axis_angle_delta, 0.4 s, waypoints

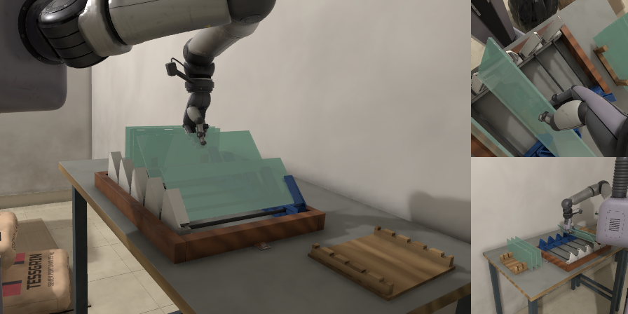R 326 -231 946, -29 -66 -70, 27 64 -72, 0, tips 13 34 104, 20 44 106, 5 45 105, -8 37 47. Base. Camera -372 -753 1113, 83 51 -22, 54 -84 7

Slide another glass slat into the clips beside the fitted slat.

position: 0.1 -0.3 -0.2; rotation: 0.25 0.93 -0.26 0.4; thumb: 0.8 4.4 -3.6; index: -0.8 -2.9 -2.0; middle: -0.2 -2.3 -1.6; ring: 0.0 0.0 0.0
base: 0.0 0.0 0.0
